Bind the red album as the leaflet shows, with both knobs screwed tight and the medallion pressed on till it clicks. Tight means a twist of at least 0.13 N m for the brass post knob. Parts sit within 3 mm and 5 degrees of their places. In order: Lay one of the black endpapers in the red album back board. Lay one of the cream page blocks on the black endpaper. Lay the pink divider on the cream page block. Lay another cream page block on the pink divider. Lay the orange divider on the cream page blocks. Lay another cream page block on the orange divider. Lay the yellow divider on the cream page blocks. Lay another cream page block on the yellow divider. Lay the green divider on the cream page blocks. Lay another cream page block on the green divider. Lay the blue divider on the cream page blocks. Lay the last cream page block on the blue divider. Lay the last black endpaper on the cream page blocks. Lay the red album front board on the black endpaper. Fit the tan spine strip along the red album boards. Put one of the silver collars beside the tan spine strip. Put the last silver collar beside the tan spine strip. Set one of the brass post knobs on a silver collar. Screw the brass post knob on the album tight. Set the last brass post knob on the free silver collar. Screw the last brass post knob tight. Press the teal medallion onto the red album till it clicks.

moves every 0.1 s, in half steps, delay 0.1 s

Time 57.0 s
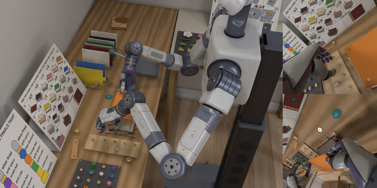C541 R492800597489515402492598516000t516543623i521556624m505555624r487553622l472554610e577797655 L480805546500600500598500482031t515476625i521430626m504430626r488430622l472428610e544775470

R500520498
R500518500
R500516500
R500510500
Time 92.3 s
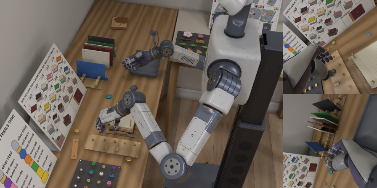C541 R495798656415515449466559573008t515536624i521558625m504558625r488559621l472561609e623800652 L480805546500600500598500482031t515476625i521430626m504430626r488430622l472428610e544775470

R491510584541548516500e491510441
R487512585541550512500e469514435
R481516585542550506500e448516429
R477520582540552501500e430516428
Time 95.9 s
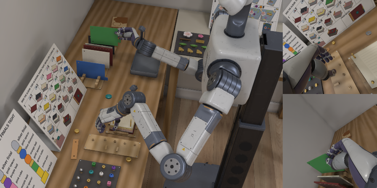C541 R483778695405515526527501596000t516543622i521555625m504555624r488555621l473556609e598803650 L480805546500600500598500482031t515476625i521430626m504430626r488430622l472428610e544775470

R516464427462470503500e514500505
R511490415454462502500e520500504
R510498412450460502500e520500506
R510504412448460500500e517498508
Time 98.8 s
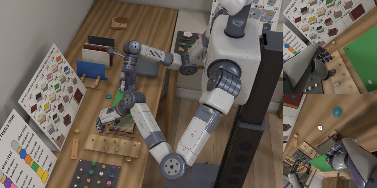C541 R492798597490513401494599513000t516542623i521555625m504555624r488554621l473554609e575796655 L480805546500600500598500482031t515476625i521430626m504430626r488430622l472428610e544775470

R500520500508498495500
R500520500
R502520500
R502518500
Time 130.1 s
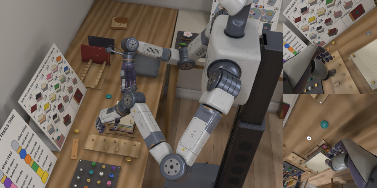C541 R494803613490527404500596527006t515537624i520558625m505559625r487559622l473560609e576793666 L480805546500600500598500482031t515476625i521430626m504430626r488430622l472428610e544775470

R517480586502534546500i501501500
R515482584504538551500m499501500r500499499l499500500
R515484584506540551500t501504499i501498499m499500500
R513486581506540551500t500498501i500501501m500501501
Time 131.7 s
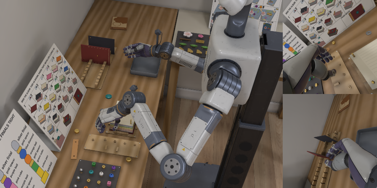C541 R495799685403515483489531594008t515535625i521558625m504558625r487559621l472561609e623802645 L480805546500600500598500482031t515476625i521430626m504430626r488430622l472428610e544775470

R476524592538550499500e409518434
R473522582534544499500e396512429
R470520566528536498500e401504441
R470516546520526500500e419498467
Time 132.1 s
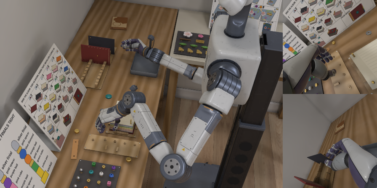C541 R491803704403515517518506598008t515535625i521558625m504558625r487559621l472561609e608805634 L480805546500600500598500482031t515476625i521430626m504430626r488430622l472428610e544775470

R476510524512516499500e451496488
Re474498496
R498500502500504500500
R500500500
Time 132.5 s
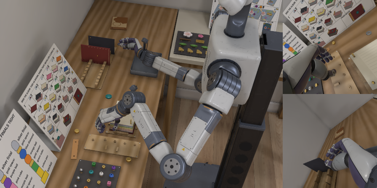C541 R488805709405514527527498596008t515535625i521558625m504558625r487559621l472561609e597805630 L480805546500600500598500482031t515476625i521430626m504430626r488430622l472428610e544775470

hold
hold
R490500501e497500512
R482502502e492500523
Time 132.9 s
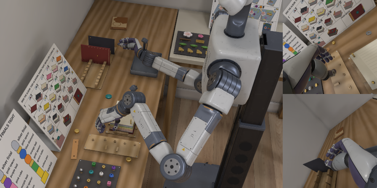C541 R488805709405514528528499596008t515535625i521558625m504558625r487559621l472561609e596805630 L480805546500600500598500482031t515476625i521430626m504430626r488430622l472428610e544775470

R469502505e485498533
R463504507e474496528
R461502507
R465502507i500499500l500499500
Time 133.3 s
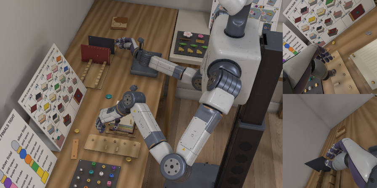C541 R482806710405514528528499596008t515535625i521558625m504558625r487559621l472561609e594804635 L480805546500600500598500482031t515476625i521430626m504430626r488430622l472428610e544775470

R478500504
Rt500506500i500496500m500495500r500496500l500494500
R500502500
Rt500506500i500496500m500495500r500496500l500494500
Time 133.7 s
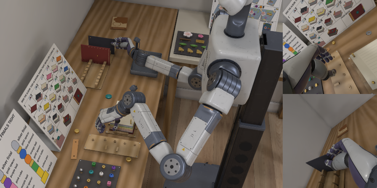C541 R478806711405514528528499596003t515538625i521556625m504556625r487557621l472558609e589804636 L480805546500600500598500482031t515476625i521430626m504430626r488430622l472428610e544775470

Rt500502499i500496500m500499499r500496500
Rt500507498i500498499m500498499r500494500l500496500
Rt501516494i500495497m500496498r500499499
Rt502524490i499491496m500494497r501497499
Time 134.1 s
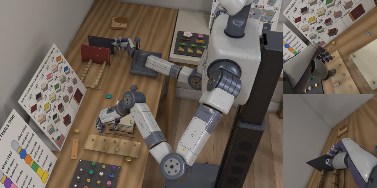C541 R478806711405514528528499596000t515539625i521554625m504554625r487553622l472553609e589804636 L480805546500600500598500482031t515476625i521430626m504430626r488430622l472428610e544775470

Rt503525489i499490496r501496498
Rt502523490i499489496m501493497r501496498
R498498500r501495498
R500490500
R502466498i499489495r500496498
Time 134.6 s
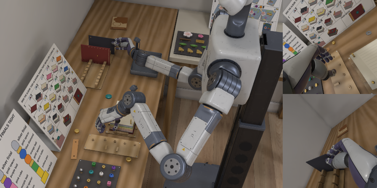C541 R478806711405514528528499596000t515542624i521554625m504554625r488554622l472551609e589804636 L480805546500600500598500482031t515476625i521430626m504430626r488430622l472428610e544775470

R508434499e511500515
R516398497e529500557
R527374494e545492602
R533370487496498500500e543486608
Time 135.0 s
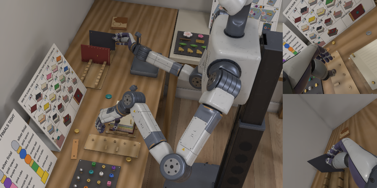C541 R479795710405514528528499596000t515542624i520555625m504553625r487552621l472551609e591804640 L480805546500600500598500482031t515476625i521430626m504430626r488430622l472428610e544775470

R532384475490492499500i500487495r501499500e528486577
R525418446476482500500e521492540
R517456415462470501500e521496518
R513486397452464500500e523498508
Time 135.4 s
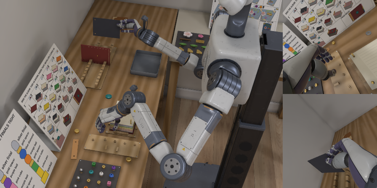C541 R485773705404516522523506597000t516542624i521555625m504553625r488552621l472551609e598802655 L480805546500600500598500482031t515476625i521430626m504430626r488430622l472428610e544775470

R511498393448460498500e520500506
R509502392446460497500e514500505
R507506394446460493500e506500504
R507506400449460488500e495494514
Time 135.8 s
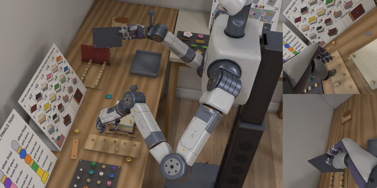C541 R488771683402519491499538592000t516542624i521555625m504553625r488552621l472551609e601801656 L480805546500600500598500482031t515476625i521430626m504430626r488430622l472428610e544775470

R506510404452458480500e484492523
R506512412456456476500
R503514414458456474500
R501514414456456472500
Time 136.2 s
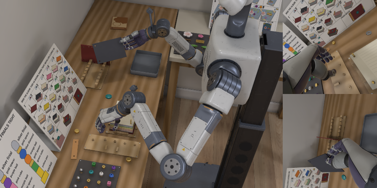C541 R489773662412522459483567572000t516542624i521555625m504553625r488552621l472551609e599800659 L480805546500600500598500482031t515476625i521430626m504430626r488430622l472428610e544775470

R501518414456456472500
R500522410460456471500
R500528408466456473500
R496538401474458474500
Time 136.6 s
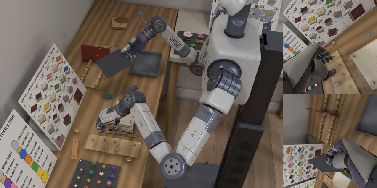C541 R491776644432520429479587545000t516542624i521555625m504553625r488552621l472551609e591799659 L480805546500600500598500482031t515476625i521430626m504430626r488430622l472428610e544775470

R497548395482458474500
R497554391488458477500
R497554389490458477500e464492493
R497556389490460477500t501521491e462488501
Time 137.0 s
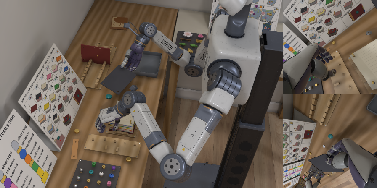C541 R492785623459519411485595527000t516542624i521555625m504553625r488552621l472551609e584799655 L480805546500600500598500482031t515476625i521430626m504430626r488430622l472428610e543775470

R497556393490460477500e455484506
R498548411492466481500e459486505
R497534436493476487500e466488499
R499518466497488494500
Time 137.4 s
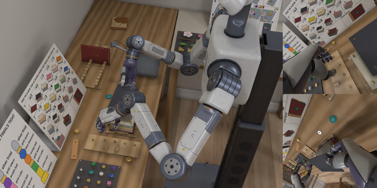C541 R492795602487516402493598517000t516542624i521555625m504553625r488552621l472551609e576797655 L480805546500600500598500482031t515476625i521430626m504430626r488430622l472428610e544775470

hold
hold
hold
hold
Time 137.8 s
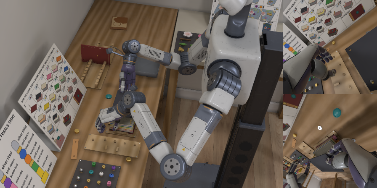C541 R493797597492515401495599515000t516542624i521555625m504553625r488552621l472551609e574796655 L480805546500600500598500482031t515476625i521430626m504430626r488430622l472428610e544775470

hold
R498508500500498502500
R500516498
R500522498502496504500
R500522498501496506500
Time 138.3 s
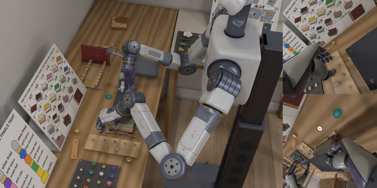C541 R492799597493515401494599515000t516542624i521555625m504553625r488552621l472551609e574796655 L480805546500600500598500482031t515476625i521430626m504430626r488430622l472428610e544775470

R500522498
R500522498
R500518500
R500516500
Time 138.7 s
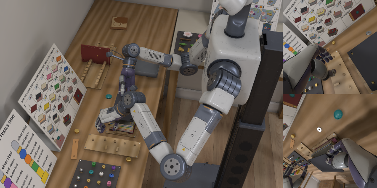C541 R492803597494515401491598516000t516542624i521555625m504553625r488552621l472551609e576797655 L480805546500600500598500482031t515476625i521430626m504430626r488430622l472428610e544775470

hold
R500504500
hold
hold
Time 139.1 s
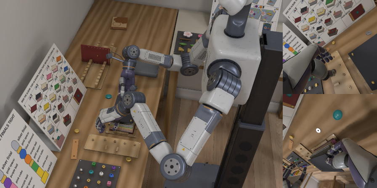C541 R492805597494515401491598516000t516542624i521555625m504553625r488552621l472551609e576797655 L480805546500600500598500482031t515476625i521430626m504430626r488430622l472428610e544775470

R500502500t500511496i499493497m500497498r500499500
R500504500502500498500t500499500i500499500m500499500r500499500
R500506500507500493500t500498500i500502500m500502500r500502500l500502500
R498504500513502487500t500500499i500501500m500501500r500501500l500501500
R498502498522502482500t500499500i500503500m500503500r500504500l500504500
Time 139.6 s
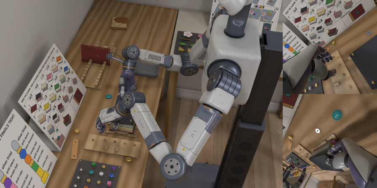C541 R492806597495517402492598518001t516539625i521556625m504554626r488552621l472552609e576797655 L480805546500600500598500482031t515476625i521430626m504430626r488430622l472428610e544775470

R500500500526500480500t500500499i500501500m500501500r500501500l500501500
R503496514519500484500t500494500i500504500m500504500r500506500l500507500
R505494533t500495500i500502500
R507486557498502498500l500506500e510486551
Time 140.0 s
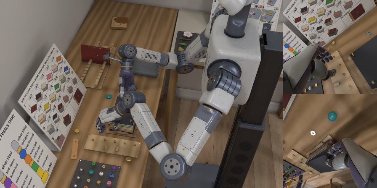C541 R492807598497532405504595531005t516538624i521558625m504557625r488556621l472555609e569794655 L480805546500600500598500482031t515476625i521430626m504430626r488430622l472428610e544775470

R508474575489504507500t499499500l500504500e526484568
R509470581490514521500
R512472575493524534500
R514476567500532544500
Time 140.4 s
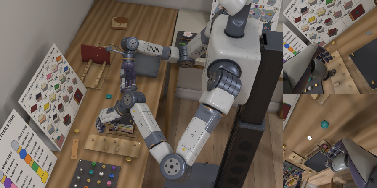C541 R494802610492528404501596528011t515534624i521560625m504559625r488560621l472562609e574792666 L480805546500600500598500482031t515476625i521430626m504430626r488430622l472428610e544775470

R513480561504536551500
R513484559506538553500
R511486561506540553500
R511486561508540551500
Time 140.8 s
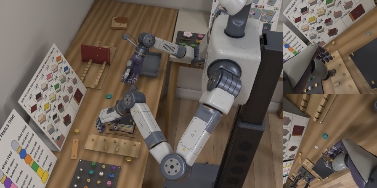C541 R495798623462522410477592532010t515534624i521560625m504559625r488560621l472562609e596796669 L480805546500600500598500482031t515476625i521430626m504430626r488430622l472428610e544775470

R509490561510542547500
R507494563521542540500
R503500564529544533500
R500504566538546525500
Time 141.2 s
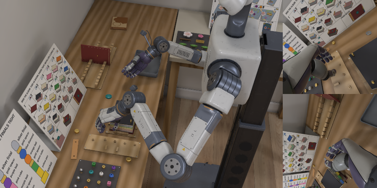C541 R496795636434512426461578548011t515534624i521560625m504559625r488560621l472562609e616798662 L480805546500600500598500482031t515476625i521430626m504430626r488430622l472428610e544775470

R498508568540546524500
R496508568540546522500e523514422
R494510568540548522500e513510437
R490512567541548518500e499510442
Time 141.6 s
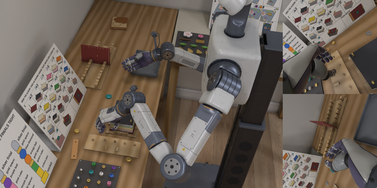C541 R495796651413515453468555577011t515534624i521560625m504559625r488560621l472562609e623801648 L480805546500600500598500482031t515476625i521430626m504430626r488430622l472428610e544775470

R486516567541550512500e479512436
R480522569542552506500e459514436
R476524566542552502500e444514447
R470526568540552499500e431512466
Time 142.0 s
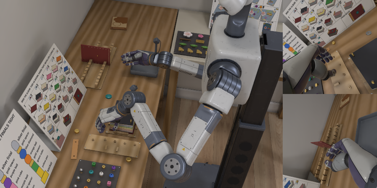C541 R493799666402516487492529595011t515534624i521560625m504559625r488560621l472562609e621803637 L480805546500600500598500482031t515476625i521430626m504430626r488430622l472428610e544775470

R468524564538548499500e424510492
R467518551530538501500e432506516
R471512536522526500500e445502529
R480506520512514499500e466498525
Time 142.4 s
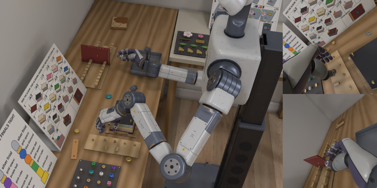C541 R487803679403515521522504598011t515534624i521560625m504559625r488560621l472562609e609805635 L480805546500600500598500482031t515476625i521430626m504430626r488430622l472428610e544775470

hold
hold
hold
R492500501
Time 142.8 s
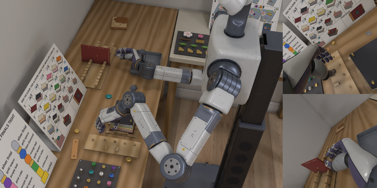C541 R485804682405514528528498596011t515534624i521560625m504559625r488560621l472562609e604805638 L480805546500600500598500482031t515476625i521430626m504430626r488430622l472428610e544775470

R482502502
R469502505
R461504507
R461502507
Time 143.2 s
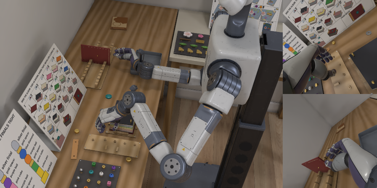C541 R482804683405514528528498596011t515534624i521560625m504559625r488560621l472562609e601805638 L480805546500600500598500482031t515476625i521430626m504430626r488430622l472428610e544775470

R470502503t500501500r500498500l500498500
R482502502t501505499i500497499m500498499
Rt500504500i500495500m500495500r500496500l500495500
Rt500504500r500496500l500494500
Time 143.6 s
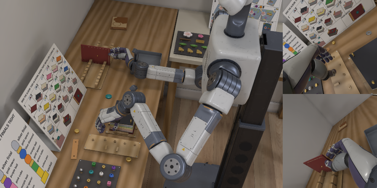C541 R476805684405514528528498596009t515535624i521559625m504559625r488559621l472561609e595804639 L480805546500600500598500482031t515476625i521430626m504430626r488430622l472428610e544775470

Ri500496500m500496500r500496500l500494500
Rt500498500i500495500m500495500r500495500l500495500
Rt501514495i499492497m500496498r500495500l500496500
Rt504530486i499486493m500493496
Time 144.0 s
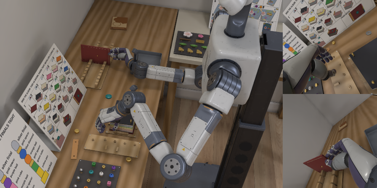C541 R476805684405514528528498596003t515537624i521555626m504554626r488554622l472554610e595804639 L480805546500600500598500482031t515476625i521430626m504430626r488430622l472428610e544775470

R500498500t506541476i498481489m501491494
R500494500t506538478i498479489m501490494
R500484500t505532480m501490494
R504458498t505526484m500491496l500501500e501500510
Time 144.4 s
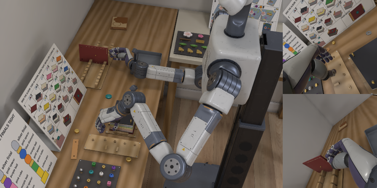C541 R476805684405514528528498596000t515551619i523553625m505552624r488550621l472552609e595804639 L480805546500600500598500482031t515476625i521430626m504430626r488430622l472428610e544775470

R510428499t505526483i497479490m500491496e505496537
R520394498e506490573
R529374494e504488571
R533374485494496501500t506527483i498477489m500491495e500492542
